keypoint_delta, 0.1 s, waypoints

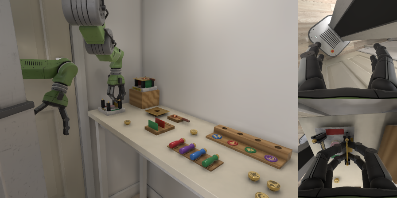R -180 310 1074, 0 100 0, 79 1 61, 1, tips 18 -9 146, 18 8 146, -18 8 147, -18 -9 146. L -396 319 706, -19 85 -49, -81 -41 -41, 126, tips 18 74 147, 18 -74 147, -18 -74 147, -18 74 147. Base. Camera 370, 0 27 96, 100 -1 0

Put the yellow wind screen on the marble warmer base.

R500500500493500494507500505t500494500i500506500m500507500r500495500 L500500500499500500500500500 B500499500
